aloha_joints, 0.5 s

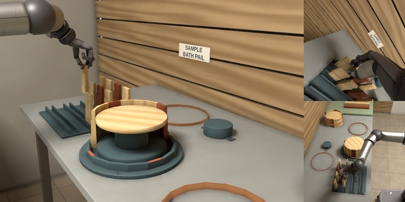R joints 94 13 84 80 -126 -76 81, 602 58 161, 7 -1 -100, 99 -14 7, 4, tips 13 31 104, 20 48 105, 5 48 105, -8 34 50. Torso joints 773. Base. Camera 50 -1004 380, 61 73 -29, 77 -64 0
[1.638, 0.227, 1.457, 1.390, -2.196, -1.329, 1.421, 0.05, 0.013, 0.031, 0.104, 0.020, 0.048, 0.105, 0.005, 0.048, 0.105, -0.008, 0.034, 0.050, 0.773, 0.000, 0.000, 0.000]

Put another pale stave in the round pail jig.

[1.768, 0.467, 1.540, 1.698, -2.098, -1.533, 1.476, 0.00, 0.014, 0.041, 0.101, 0.019, 0.042, 0.103, 0.005, 0.042, 0.102, -0.008, 0.036, 0.047, 0.774, 0.000, 0.000, 0.000]
